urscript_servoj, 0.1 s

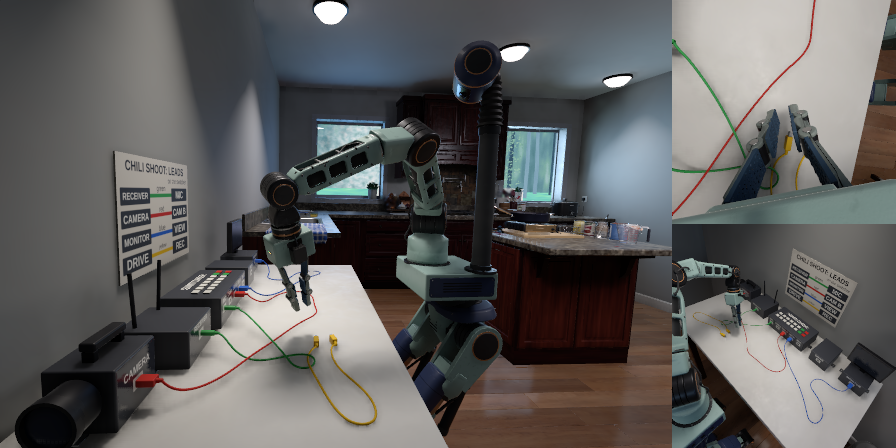R joints -64 52 -46 79 22 80 82, 454 256 92, -17 -33 -93, -87 -38 30, 18. Torso joints 317. Base. Camera 474 1039 352, -13 -99 -10, -99 13 2
servoj([-1.1111, 0.9109, -0.8102, 1.3784, 0.3889, 1.3966, 1.4228])
rq_move(222)
set_torso([0.317])
set_base([0.000, 0.000, 0.0000])

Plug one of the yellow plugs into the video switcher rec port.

servoj([-1.0383, 1.0163, -0.7566, 1.1903, 0.4794, 1.6053, 1.5809])
